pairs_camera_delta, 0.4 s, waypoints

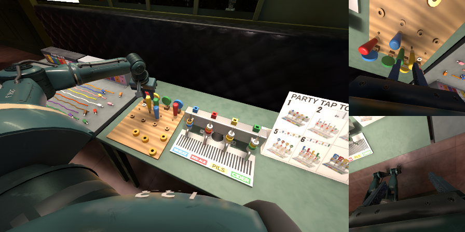R 460 168 118, 0 71 71, 85 37 -37, 110. L -131 -98 707, 7 46 89, -98 -16 15, 31. Base. Head 32 45. Camera 586, 0 -71 -71

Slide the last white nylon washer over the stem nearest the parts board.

R: position x=+0 y=+0 z=+0 | L: position x=-55 y=-29 z=+34 rotation rx=+26.4 ry=+11.6 rz=+0.4 | base forward=+0 left=+0 turn_left=+0.0 | head pan=-0.1 tilt=+0.0
